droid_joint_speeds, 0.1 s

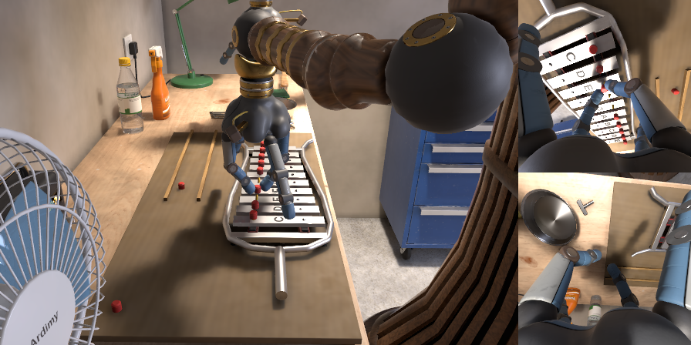R joints 72 68 -99 121 67 -94 0, 547 -333 178, 0 0 -100, 65 76 0, 23, tips 0 -21 179, 143 0 160, 0 21 179, -145 0 158. L joints 49 61 -105 113 57 -89 -86, 549 134 82, 0 0 -100, 90 43 0, 10, tips 0 14 180, 132 0 168, 1 -16 180, -135 0 167. Torso joints 525. Base. Camera 534 932 499, 1 -90 -44, -100 -1 0

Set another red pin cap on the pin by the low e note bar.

[0.00, 0.00, 0.00, 0.00, 0.00, 0.00, 0.00, 0.88, 0.000, 0.000, 0.000, 0.000, 0.000, 0.000, 0.000, 0.000, 0.000, 0.000, 0.000, 0.000, -0.01, -0.02, -0.02, -0.05, -0.02, 0.03, -0.02, 1.00, 0.000, 0.000, 0.000, 0.000, 0.000, 0.000, 0.000, 0.000, 0.000, 0.000, 0.000, 0.000, 0.000, 0.000, 0.000, 0.00]
